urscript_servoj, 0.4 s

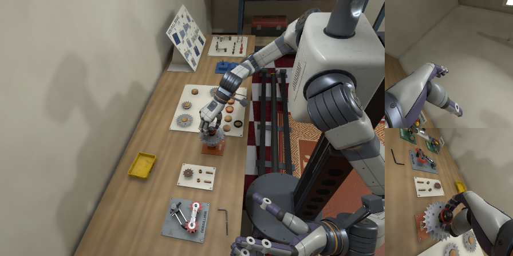R joints 38 23 -64 121 27 -78 29, 420 43 118, 4 2 -100, 68 73 5, 39, tips 16 19 124, 23 73 125, 6 73 126, -10 41 61, -21 40 56. L joints -44 13 81 135 114 -22 29, 257 538 448, 95 -30 14, -24 -91 -35, 96, tips 15 12 123, 21 -106 124, 4 -106 125, -13 -107 122, -28 -104 102. Torso joints 778. Base. Camera 287 715 890, 21 -64 -74, -97 -21 -9
servoj([0.6588, 0.3965, -1.1103, 2.1081, 0.4744, -1.3545, 0.5035]) # right
rq_move(151) # right
set_thumb([0.016, 0.019, 0.124]) # right
set_index([0.023, 0.073, 0.125]) # right
set_middle([0.006, 0.073, 0.126]) # right
set_ring([-0.010, 0.041, 0.061]) # right
set_little([-0.021, 0.040, 0.056]) # right
servoj([-0.7658, 0.2215, 1.4133, 2.3517, 1.9893, -0.3878, 0.5128]) # left
rq_move(0) # left
set_thumb([0.015, 0.012, 0.123]) # left
set_index([0.021, -0.106, 0.124]) # left
set_middle([0.004, -0.106, 0.125]) # left
set_ring([-0.013, -0.107, 0.122]) # left
set_little([-0.028, -0.104, 0.102]) # left
set_torso([0.778])
set_base([0.000, 0.000, 0.0000])

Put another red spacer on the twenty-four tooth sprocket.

servoj([0.6579, 0.3993, -1.1089, 2.1049, 0.4769, -1.3492, 0.5000]) # right
rq_move(190) # right
set_thumb([0.015, 0.024, 0.124]) # right
set_index([0.024, 0.071, 0.125]) # right
set_middle([0.006, 0.071, 0.125]) # right
set_ring([-0.010, 0.041, 0.062]) # right
set_base([0.000, 0.000, 0.0001])
